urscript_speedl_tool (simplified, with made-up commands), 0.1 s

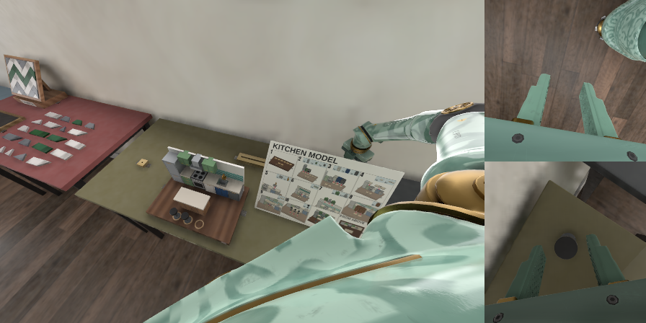R 518 596 489, 27 96 13, 44 0 -90, 48. L -505 361 -9, 0 100 -1, 95 0 -32, 36. Base. Head -26 50. Camera 668, 0 77 64, 100 0 0

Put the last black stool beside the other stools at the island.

right: speedl(in_tool([-0.006, 0.007, 0.043, 0.00, 0.00, 0.00]), a=5)
right: rq_move(143)
left: speedl(in_tool([0.000, 0.000, 0.000, 0.00, 0.00, 0.00]), a=5)
left: rq_move(172)
set_base([0.000, 0.000, 0.00])
set_head([0.00, 0.00])
